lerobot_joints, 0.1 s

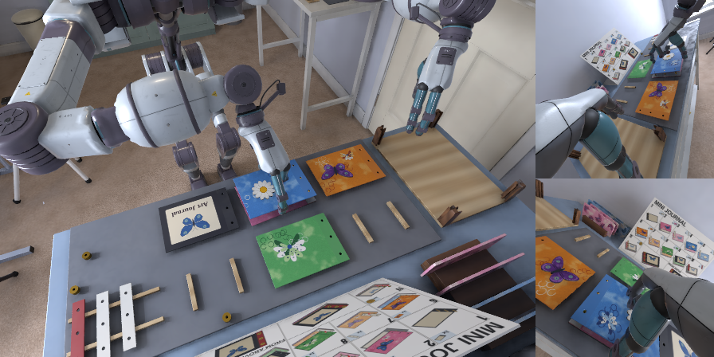R joints 118 25 -85 111 48 -91 84, 721 80 849, -1 -1 -100, 100 1 -1, 81, tips 18 -4 153, 30 52 80, 5 143 153. L joints 104 76 -55 93 103 -71 -29, 733 490 941, -1 0 -100, -72 69 0, 119, tips 22 14 152, 30 -130 154, 6 -130 154. Torso joints 291. Base. Camera 1129 -100 1449, -56 23 -80, 41 91 -3
{"right_j1.pos": 118.1, "right_j2.pos": 24.6, "right_j3.pos": -84.9, "right_j4.pos": 111.5, "right_j5.pos": 47.8, "right_j6.pos": -91.2, "right_j7.pos": 83.9, "right_grip.pos": 68, "right_thumb_x.pos": 18.4, "right_thumb_y.pos": -3.9, "right_thumb_z.pos": 153.2, "right_index_x.pos": 30.3, "right_index_y.pos": 52.3, "right_index_z.pos": 79.8, "right_middle_x.pos": 5.1, "right_middle_y.pos": 142.6, "right_middle_z.pos": 152.9, "left_j1.pos": 104.0, "left_j2.pos": 75.5, "left_j3.pos": -55.5, "left_j4.pos": 93.4, "left_j5.pos": 103.0, "left_j6.pos": -71.3, "left_j7.pos": -28.9, "left_grip.pos": 100, "left_thumb_x.pos": 21.5, "left_thumb_y.pos": 13.6, "left_thumb_z.pos": 151.9, "left_index_x.pos": 29.9, "left_index_y.pos": -129.6, "left_index_z.pos": 153.6, "left_middle_x.pos": 5.8, "left_middle_y.pos": -130.1, "left_middle_z.pos": 154.5, "t1.pos": 290.8, "forward.pos": 0.0, "left.pos": 0.0, "turn_left.pos": 0.0}

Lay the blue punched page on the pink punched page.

{"right_j1.pos": 117.8, "right_j2.pos": 24.6, "right_j3.pos": -85.1, "right_j4.pos": 111.5, "right_j5.pos": 47.3, "right_j6.pos": -91.0, "right_j7.pos": 84.0, "right_grip.pos": 55, "right_thumb_x.pos": 17.7, "right_thumb_y.pos": 0.5, "right_thumb_z.pos": 153.4, "right_index_x.pos": 30.3, "right_index_y.pos": 51.9, "right_index_z.pos": 79.9, "right_middle_x.pos": 5.4, "right_middle_y.pos": 138.2, "right_middle_z.pos": 154.2, "left_j1.pos": 104.0, "left_j2.pos": 75.6, "left_j3.pos": -55.5, "left_j4.pos": 93.4, "left_j5.pos": 103.0, "left_j6.pos": -71.3, "left_j7.pos": -28.9, "left_grip.pos": 100, "left_thumb_x.pos": 21.5, "left_thumb_y.pos": 13.6, "left_thumb_z.pos": 151.9, "left_index_x.pos": 29.9, "left_index_y.pos": -129.6, "left_index_z.pos": 153.6, "left_middle_x.pos": 5.8, "left_middle_y.pos": -130.1, "left_middle_z.pos": 154.5, "t1.pos": 290.8, "forward.pos": 0.0, "left.pos": 0.0, "turn_left.pos": 0.0}
